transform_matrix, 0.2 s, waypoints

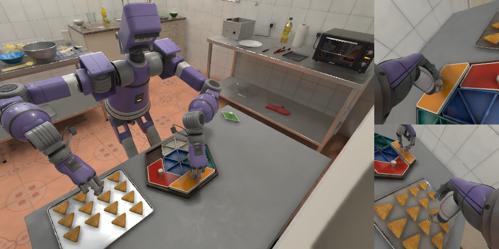R 435 -422 1007, 0 0 -100, 94 33 0, 49, tips 15 15 124, 24 80 125, 7 79 125, -10 40 66. L 591 -84 945, -1 -3 -100, -89 46 -1, 11, tips 15 -30 124, 24 -56 126, 7 -56 125, -10 -43 56. Base. Camera 949 -449 1602, -58 53 -62, 66 75 2
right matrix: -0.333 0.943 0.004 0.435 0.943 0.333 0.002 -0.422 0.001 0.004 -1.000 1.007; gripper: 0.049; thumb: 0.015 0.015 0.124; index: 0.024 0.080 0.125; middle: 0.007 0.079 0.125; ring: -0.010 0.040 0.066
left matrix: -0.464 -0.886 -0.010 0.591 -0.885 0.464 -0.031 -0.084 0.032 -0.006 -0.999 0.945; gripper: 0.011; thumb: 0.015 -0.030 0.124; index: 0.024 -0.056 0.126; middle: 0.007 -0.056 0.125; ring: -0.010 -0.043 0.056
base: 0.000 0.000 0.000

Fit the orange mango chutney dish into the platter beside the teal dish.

right matrix: -0.334 0.942 0.004 0.434 0.942 0.334 0.000 -0.422 -0.001 0.003 -1.000 1.007; gripper: 0.050
left matrix: -0.464 -0.886 -0.009 0.590 -0.885 0.464 -0.030 -0.084 0.031 -0.006 -0.999 0.941; gripper: 0.000; thumb: 0.017 -0.041 0.121; index: 0.022 -0.048 0.123; middle: 0.006 -0.052 0.123; ring: -0.010 -0.042 0.056
